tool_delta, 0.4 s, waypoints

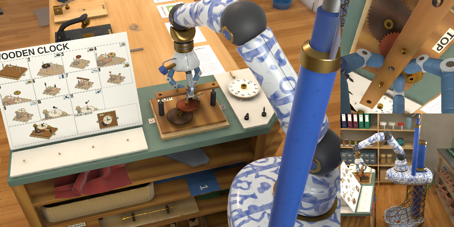R 18 786 1016, 4 99 -11, -23 12 97, 25, tips 0 -28 134, 13 10 130, -12 11 130. Base. Camera 1788, -3 65 76, 100 5 0

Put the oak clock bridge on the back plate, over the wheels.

R500503522500500500485t500509496i497495498m503495498
